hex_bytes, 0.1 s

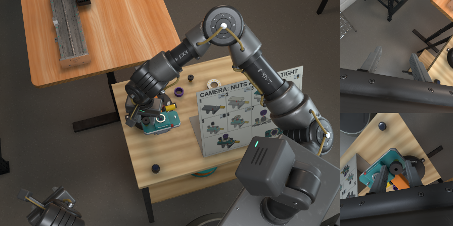R -80 1047 553, 0 100 0, -98 0 18, 37. L -339 951 252, -47 77 44, 69 0 73, 60. Base. Camera 1308, 0 87 48, 100 0 0

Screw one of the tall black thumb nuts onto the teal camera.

805807807808800637AA480080080080080080074F800800800
